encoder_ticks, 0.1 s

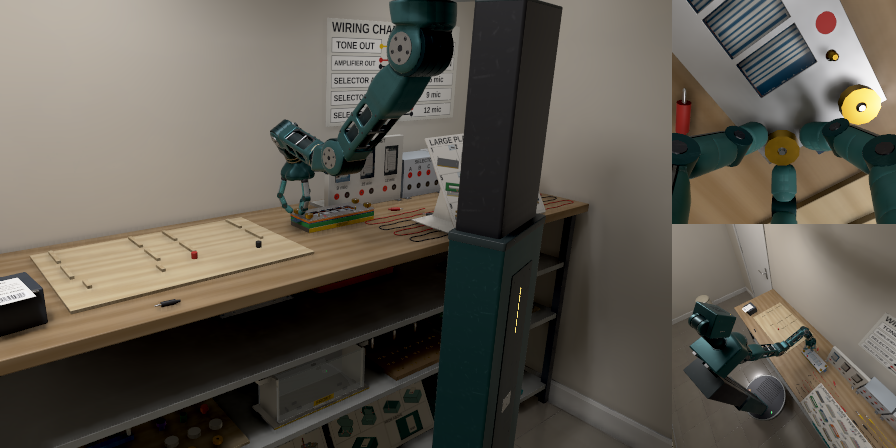R joints 15 37 65 -35 -84 -118, 570 -200 57, -1 0 -100, -17 98 1, 27, tips 0 -22 152, 19 11 152, -19 11 152. Torso joints 743. Base. Camera -476 1026 503, 57 -77 -29, -80 -60 2
2223,2470,2791,1644,1088,709,27,0,-22,152,19,11,152,-19,11,152,743,0,0,2048

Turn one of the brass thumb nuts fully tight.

2252,2410,2902,1790,1208,403,23,0,-18,152,16,9,152,-15,9,152,743,0,0,2048
